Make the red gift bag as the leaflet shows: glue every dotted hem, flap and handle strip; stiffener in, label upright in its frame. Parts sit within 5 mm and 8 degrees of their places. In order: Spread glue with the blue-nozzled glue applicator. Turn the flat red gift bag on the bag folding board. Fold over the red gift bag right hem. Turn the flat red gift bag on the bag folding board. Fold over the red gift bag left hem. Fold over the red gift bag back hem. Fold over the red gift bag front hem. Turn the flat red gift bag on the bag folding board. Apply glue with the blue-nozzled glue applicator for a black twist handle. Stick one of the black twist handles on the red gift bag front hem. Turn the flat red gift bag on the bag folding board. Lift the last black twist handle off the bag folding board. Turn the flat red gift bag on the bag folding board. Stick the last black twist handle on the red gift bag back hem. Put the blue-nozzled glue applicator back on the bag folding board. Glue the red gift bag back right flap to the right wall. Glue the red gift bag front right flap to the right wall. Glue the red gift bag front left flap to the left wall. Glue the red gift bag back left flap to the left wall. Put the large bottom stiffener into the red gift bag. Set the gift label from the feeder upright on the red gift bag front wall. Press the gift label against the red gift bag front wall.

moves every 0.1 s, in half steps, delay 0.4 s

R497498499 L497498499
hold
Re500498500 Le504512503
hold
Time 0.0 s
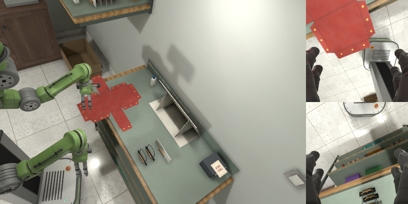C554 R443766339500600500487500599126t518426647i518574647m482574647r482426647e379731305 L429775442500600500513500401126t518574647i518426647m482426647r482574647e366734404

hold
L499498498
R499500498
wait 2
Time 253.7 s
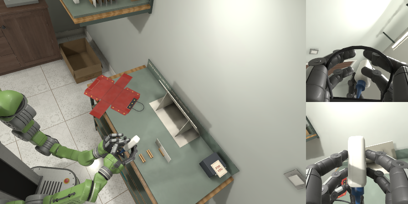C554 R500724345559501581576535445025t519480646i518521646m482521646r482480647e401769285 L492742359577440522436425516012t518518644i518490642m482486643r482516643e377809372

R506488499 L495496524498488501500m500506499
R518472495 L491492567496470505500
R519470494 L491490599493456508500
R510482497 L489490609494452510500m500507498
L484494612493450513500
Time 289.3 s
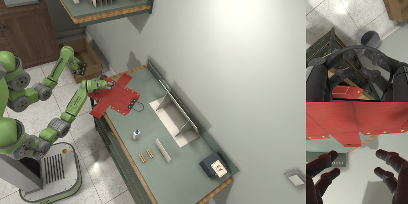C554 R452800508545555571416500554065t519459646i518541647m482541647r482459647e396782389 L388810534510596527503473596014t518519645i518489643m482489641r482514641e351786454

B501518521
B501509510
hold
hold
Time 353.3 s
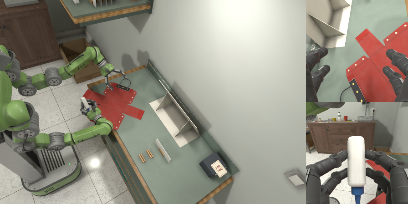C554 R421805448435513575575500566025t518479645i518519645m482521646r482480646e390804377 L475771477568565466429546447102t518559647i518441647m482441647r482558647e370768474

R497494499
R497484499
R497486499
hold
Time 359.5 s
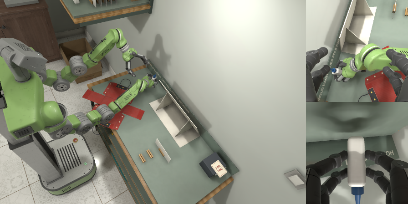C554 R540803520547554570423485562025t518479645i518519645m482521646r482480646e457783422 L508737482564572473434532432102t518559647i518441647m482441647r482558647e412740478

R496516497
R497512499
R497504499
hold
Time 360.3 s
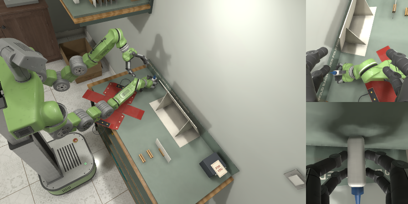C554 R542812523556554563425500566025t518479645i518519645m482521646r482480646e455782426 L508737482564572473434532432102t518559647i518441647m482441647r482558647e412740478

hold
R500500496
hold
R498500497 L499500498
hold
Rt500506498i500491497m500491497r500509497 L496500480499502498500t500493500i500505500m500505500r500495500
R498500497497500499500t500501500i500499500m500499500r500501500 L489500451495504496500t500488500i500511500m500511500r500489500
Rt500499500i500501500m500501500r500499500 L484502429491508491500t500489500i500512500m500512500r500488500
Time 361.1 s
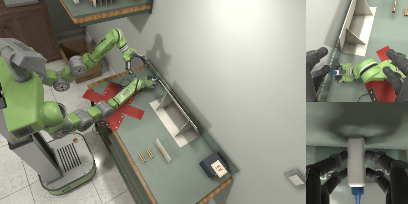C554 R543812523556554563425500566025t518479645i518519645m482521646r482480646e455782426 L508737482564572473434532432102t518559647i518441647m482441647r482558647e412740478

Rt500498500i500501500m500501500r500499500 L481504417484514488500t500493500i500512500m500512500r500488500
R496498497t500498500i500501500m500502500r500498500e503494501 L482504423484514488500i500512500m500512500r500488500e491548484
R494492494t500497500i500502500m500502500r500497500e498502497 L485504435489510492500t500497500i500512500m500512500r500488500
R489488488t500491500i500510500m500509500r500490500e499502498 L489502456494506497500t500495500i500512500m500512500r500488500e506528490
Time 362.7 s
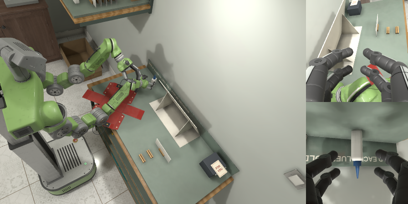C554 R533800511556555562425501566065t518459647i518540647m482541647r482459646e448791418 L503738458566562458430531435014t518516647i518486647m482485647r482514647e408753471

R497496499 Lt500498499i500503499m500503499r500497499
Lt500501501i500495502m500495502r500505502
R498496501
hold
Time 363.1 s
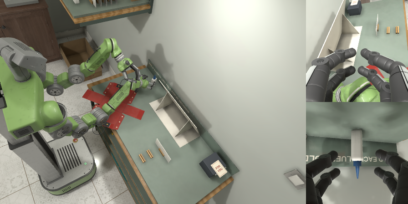C554 R533800511556555562425501566065t518459647i518540647m482541647r482459646e448791418 L503738459566562458430530435004t518512645i518492645m482491645r482508645e408753471

hold
hold
R499490498e503496501 L499490498e500490500
R499474498e504484503 L499474498e501476502
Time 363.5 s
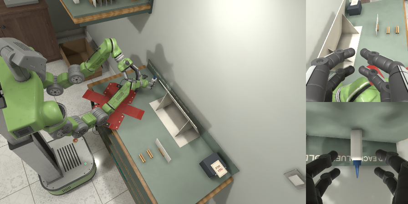C554 R533800512556555562425501566065t518459647i518540647m482541647r482459646e448791418 L503738459566562458430530435008t518513646i518488646m482488646r482512646e408753471

R497460499e505474504 L497462499e504466503
R496466497e502472503 L496466497e504472503
R496476497e500474500 L496474497e501478502
R499476498e503472501 L497474499e501476502
R499474498e503472501 L498474501e501474502
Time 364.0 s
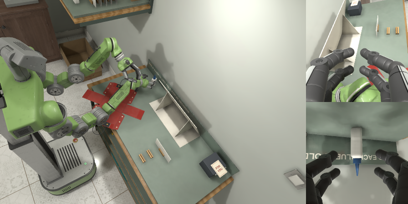C554 R533798512556555562425501566065t518459647i518540647m482541647r482459646e449790419 L504736459566562458430530435009t518513646i518487647m482487646r482513647e408750471

R499472498e503472501 L499474498e501474502
R497474499e501474502 L499474498e501476502
R497474499e501474502 L496474497e501476502
R497474499e501474502 L497474499e501476502
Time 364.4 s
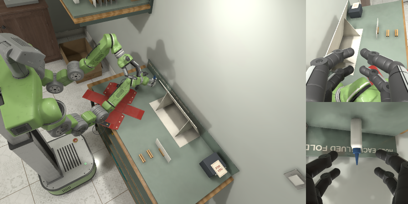C554 R533791512556555562425501566065t518459647i518540647m482541647r482459646e449784419 L503729459566562458430531435009t518513646i518487647m482487646r482513647e408744471

R499474498e503474501 L497474499e501476502
R499476498e503476501 L497476499e501478502
R499480498e500478500 L497482499e501482502
R497490499e499482498 Le500490500
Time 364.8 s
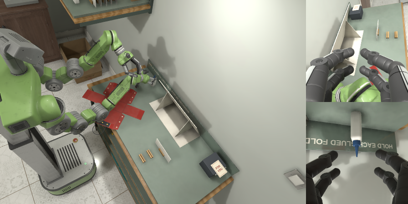C554 R533786512556555562425501566065t518459647i518540647m482541647r482459646e449778419 L503724459566562458430531435009t518513646i518487647m482487646r482513647e408739471

Re499490498 Le500498500
hold
hold
hold
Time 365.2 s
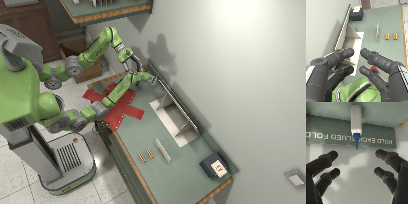C554 R533781511556555562425501566065t518459647i518540647m482541647r482459646e449774419 L503719459566562458430531435009t518513646i518487647m482487646r482513647e408734471

B498500502
B493500510
L496496497 B485499523
B476498536
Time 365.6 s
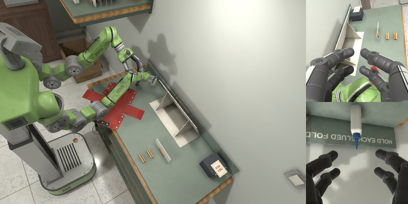C554 R533781512556555562425501566065t518459647i518540647m482541647r482459646e448773418 L503719459566562458430531435009t518513646i518487647m482487646r482513647e408734471

B467497547
B460496556
B455496565
B452495571
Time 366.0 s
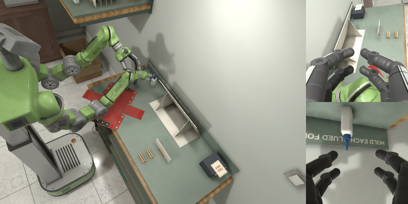C554 R525782517553555565422500563065t518459647i518540647m482541647r482459646e445773419 L498720463568562461433530432009t518513646i518487647m482487646r482513647e403734470

B449494575
B448494577
B448494577
B450494574
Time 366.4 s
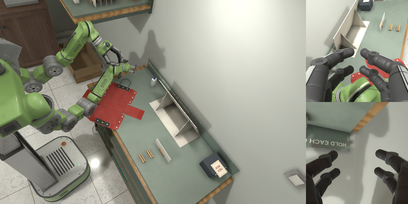C554 R488781532541555573412501548065t518459647i518540647m482541647r482459646e429773422 L471719474574562473446531422009t518513646i518487647m482487646r482513647e379734466

B453495569
B458496561
B464496553
B471497543
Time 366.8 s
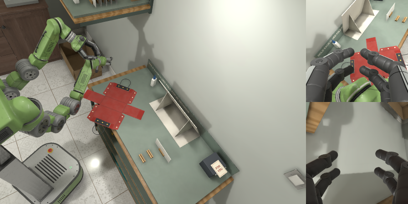C554 R438781543523555580404501527065t518459647i518540647m482541647r482459646e406772422 L435719482578562491465530411009t518513646i518487647m482487646r482513647e348734453

B479498531
B488500518
B495500507
hold
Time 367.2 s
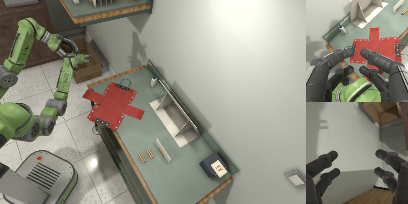C554 R399780542509555583400501510065t518459647i518540647m482541647r482459646e388772418 L407719482579562505482531407009t518513646i518487647m482487646r482513647e325734438

hold
hold
hold
hold
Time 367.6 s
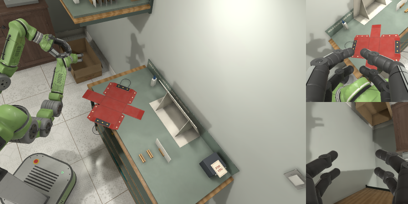C554 R389781541505555584400501505065t518459647i518540647m482541647r482459646e382772416 L400719482578562508486531406009t518513646i518487647m482487646r482513647e318734432

hold
hold
hold
R493488499501520511500t500504500i500496500m500496500r500504500
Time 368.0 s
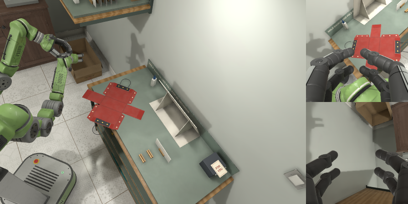C554 R390781541505555584400501505065t518459647i518540647m482541647r482459646e382773416 L400719482578562508486530406009t518513646i518487647m482487646r482513647e318734431

R484474500504540520500t500505500i500495500m500495500r500505500
R478464498507554528500t500505500i500495500m500495500r500505500
R478464494509560534500t500505500i500495500m500495500r500505500
R483468489514562538500t500501500i500499500m500499500r500501500
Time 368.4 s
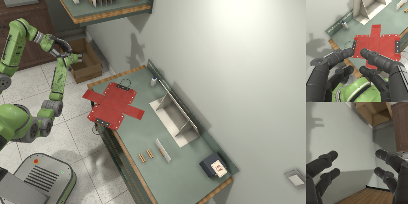C554 R390781541505555583400500507065t518459647i518540647m482541647r482459646e382772416 L400719482578562508486530406009t518513646i518487647m482487646r482513647e318734431

R490472485518562540500t500505499i500493499m500493499r500507499
R498480480519562542500t500502500i500497500m500498500r500502500
R501484477520562544500t500504499i500494499m500494499r500505499
R505494472520560544500t500500501i500501500m500501500r500500501
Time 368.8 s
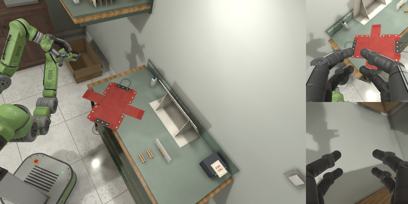C554 R386774541526553580413477544053t518466647i518535647m482535647r482465646e375769418 L400719481578562508486531406009t518513646i518487647m482487646r482513647e318734431

R509500467522560543500m500501500
R513508465522562543500
R516514463522562543500
R522520458519564542500
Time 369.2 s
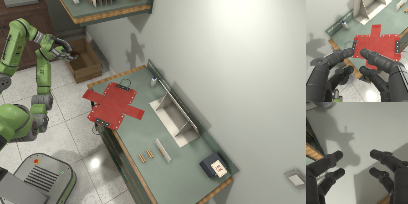C554 R386770537544554572452447570045t518469646i518530646m482530646r482469646e369765420 L400719482578562508486530406009t518513646i518487647m482487646r482513647e318734431

R525526454518564540500
R527532450516566537500
R529536445515568535500
R532540439511570533500
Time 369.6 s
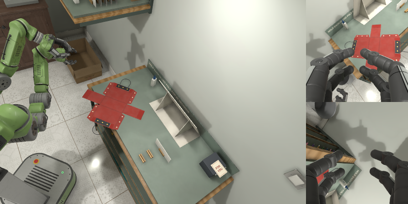C554 R389773529556560557505428570048t518468647i518532646m482532646r482468647e367763421 L400719482578562508486531406009t518513646i518487647m482487646r482513647e318734431

R533544436510570531500
R535544430507570528500
R534546426503570526500
R531542428500566521500
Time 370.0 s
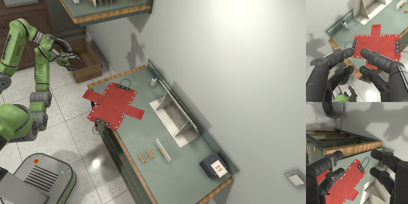C554 R396781517562570536554429546048t518468647i518532646m482532646r482468647e367761422 L400719482578562508486530406009t518513646i518487647m482487646r482513647e318734431

R529536433497560515500
R524530441495552512500
R520524450494542510500
R512514468497524506500
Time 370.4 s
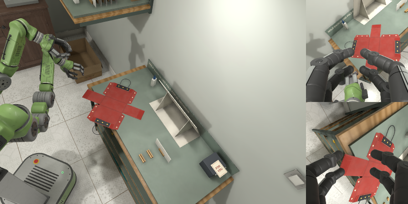C554 R403791502558581508581441507048t518468647i518532646m482532646r482468647e372760422 L400719482578562508486530406009t518513646i518487647m482487646r482513647e318734431

hold
hold
hold
R505520493499508494500e499496507
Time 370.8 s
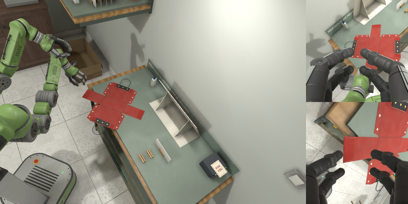C554 R408797490550585487583448480048t518468647i518532646m482532646r482468647e377757422 L400719482578562508486530406009t518513646i518487647m482487646r482513647e318734431

R511542487498516488500e498496508 Le501500502
R508556489498514488500
R503562494499508489500
R503566496498504488500
R504564495497500486500
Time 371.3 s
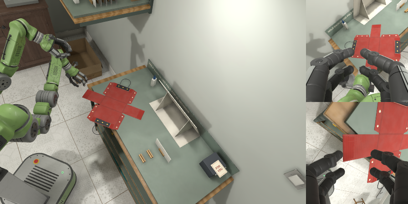C554 R408799489551585485582447478048t518468647i518532646m482532646r482468647e377757422 L400719482578562508486530406009t518513646i518487647m482487646r482513647e318734431

R508554493
R514542492
R522524490 L500498496
R527510487
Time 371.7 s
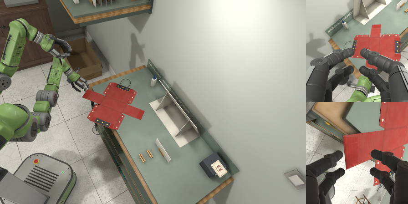C554 R410812488557579478574439473048t518468647i518532646m482532646r482468647e376759424 L400719482578562508486531406009t518513646i518487647m482487646r482513647e318734431

R526500485
R523494487
R517492490499500498500
R514488492
